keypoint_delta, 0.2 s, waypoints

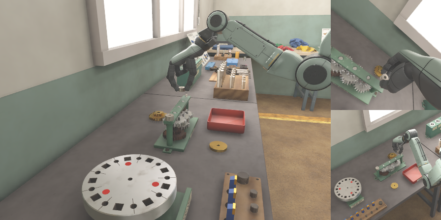R 60 248 874, 0 100 0, -97 0 25, 18, tips 20 36 148, 31 73 150, 8 74 150, -14 52 68. Base. Camera 395, 0 37 93, 100 1 0

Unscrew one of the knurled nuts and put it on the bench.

R461512479485499504514499497t501513497i499494498m500493497r500500500 B500500500
